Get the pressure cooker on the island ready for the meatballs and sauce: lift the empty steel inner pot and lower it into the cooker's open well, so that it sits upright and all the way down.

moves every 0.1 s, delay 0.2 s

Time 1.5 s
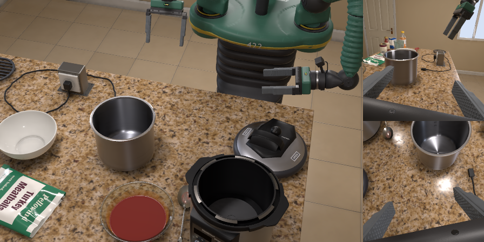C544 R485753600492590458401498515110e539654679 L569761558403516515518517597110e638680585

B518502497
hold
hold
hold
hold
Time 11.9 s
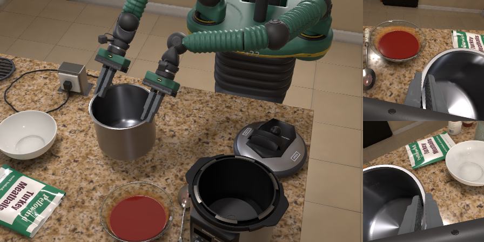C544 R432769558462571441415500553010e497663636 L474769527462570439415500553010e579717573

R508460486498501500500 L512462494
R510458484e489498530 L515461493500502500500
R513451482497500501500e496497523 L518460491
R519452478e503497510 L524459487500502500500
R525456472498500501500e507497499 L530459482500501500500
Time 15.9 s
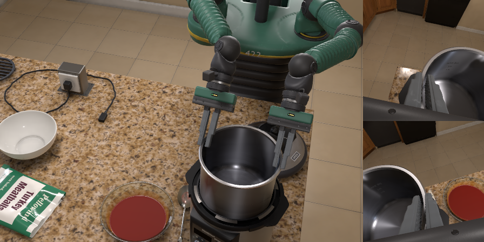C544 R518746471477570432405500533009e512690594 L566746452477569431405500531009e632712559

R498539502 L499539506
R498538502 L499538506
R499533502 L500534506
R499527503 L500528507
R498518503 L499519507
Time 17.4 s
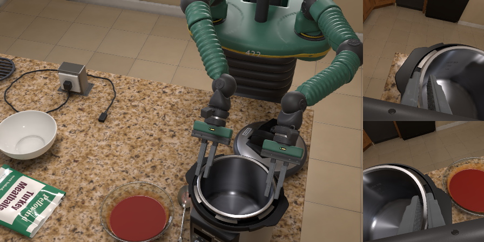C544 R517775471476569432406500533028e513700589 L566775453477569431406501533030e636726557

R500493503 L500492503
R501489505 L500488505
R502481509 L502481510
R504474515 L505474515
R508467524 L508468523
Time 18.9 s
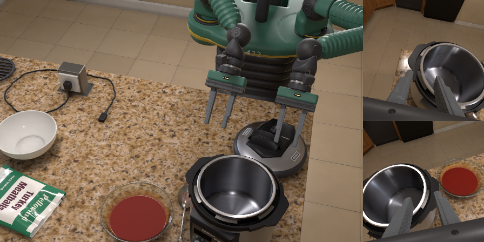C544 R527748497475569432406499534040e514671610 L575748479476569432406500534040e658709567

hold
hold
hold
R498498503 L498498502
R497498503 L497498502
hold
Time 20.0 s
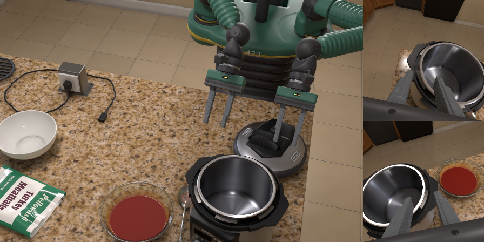C544 R526748497475569433406499534040e513671610 L575748480476570432406500534040e657709567

hold
hold
hold
hold
hold
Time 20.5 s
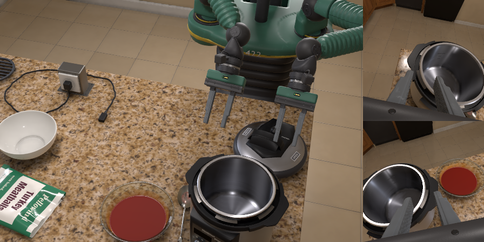C544 R526748497475569433406499534040e513671610 L575748480476570432406500534040e657709567

done
